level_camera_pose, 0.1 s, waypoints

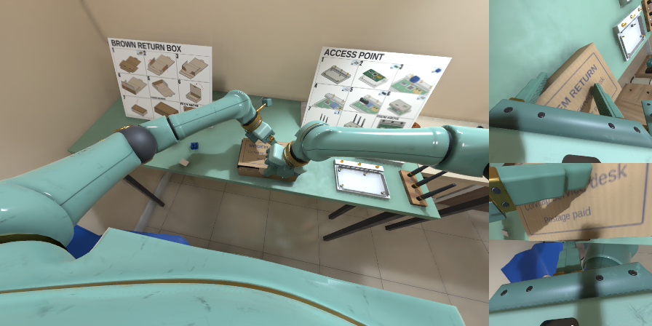R 76 467 265, -43 90 12, 89 44 -14, 0. L 105 478 386, 60 79 -10, 40 -41 -82, 84. Base. Camera 1352, 0 84 54, 100 0 0
R519617316457590512589544486000 L526620346560579490540459418084 B500500500

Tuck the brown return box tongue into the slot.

R520617318458590514589544486000 L526620345559580490540460417083
